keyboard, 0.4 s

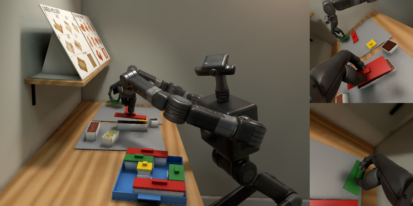R -234 453 1760, 0 100 0, -97 0 25, 27, tips 16 25 124, 23 67 125, 6 67 125, -10 43 56, -22 42 51. L -95 410 1345, 0 100 0, 8 0 -100, 11, tips 13 -30 125, 22 -55 125, 6 -56 125, -10 -43 56, -22 -42 51. Base. Camera 1365, 2 25 97, 100 -7 0

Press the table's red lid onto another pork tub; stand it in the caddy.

R> x15 thumb -1 0 0 index 0 1 0 L> d10 f20 s3 q3 l2 x11 thumb 2 -1 -1
